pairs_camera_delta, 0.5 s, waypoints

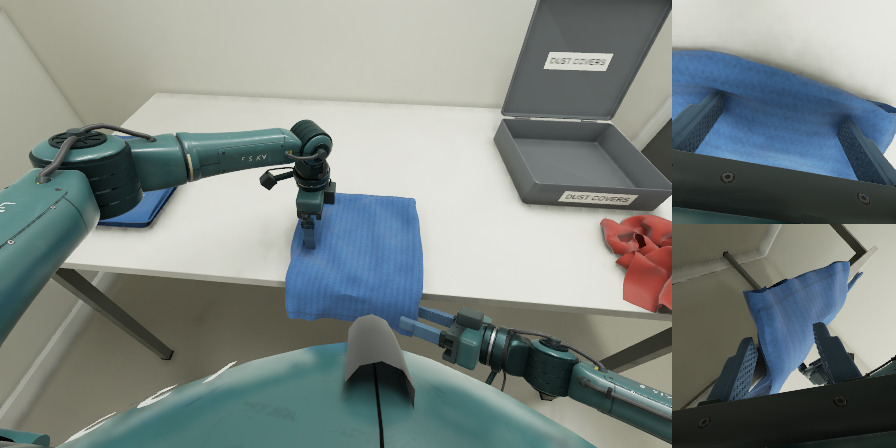R 145 174 556, -80 -16 58, -60 11 -79, 55. L -47 -2 667, -1 66 75, 10 -75 65, 110. Base. Head 6 49. Camera 1323, 0 -66 -75

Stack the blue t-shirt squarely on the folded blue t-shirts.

R: position x=-13 y=-1 z=+1 rotation rx=-0.1 ry=+0.0 rz=+0.0 | L: position x=+0 y=+1 z=+1 rotation rx=-0.1 ry=-0.4 rz=-0.3 grip=+1 | base forward=+0 left=+0 turn_left=+0.0
